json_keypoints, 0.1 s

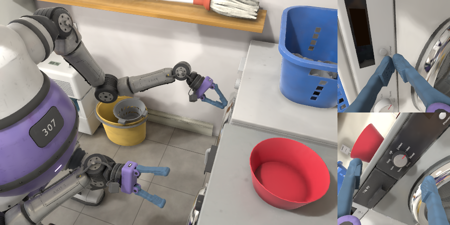R 528 -10 718, 100 4 -1, 1 -35 -94, 100. L 608 431 682, 87 -9 -49, -50 -22 -84, 0. Camera 690 -360 1405, -26 66 -71, 93 36 -1
{"right": {"points": [408.0, -14.1, 719.0, 527.3, 11.7, 774.5, 528.4, -30.8, 662.2]}, "left": {"points": [503.9, 441.9, 741.1, 602.7, 428.6, 673.7, 612.7, 433.1, 690.4]}}

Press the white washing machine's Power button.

{"right": {"points": [408.3, -13.9, 718.7, 527.6, 11.9, 774.2, 528.7, -30.6, 662.0]}, "left": {"points": [525.0, 432.8, 748.1, 617.2, 417.5, 672.2, 628.8, 421.8, 688.0]}}
